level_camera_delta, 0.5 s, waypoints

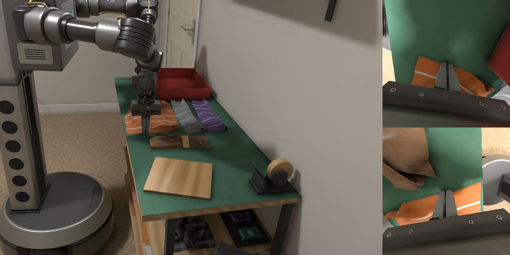R -134 595 1154, 0 100 0, -97 0 -25, 2. L -180 595 1450, 0 100 0, 97 0 25, 2. Base. Camera 608, 4 44 90, 100 -8 0

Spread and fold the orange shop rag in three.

R510474501501500499498 L508482504501499499498 B500500500
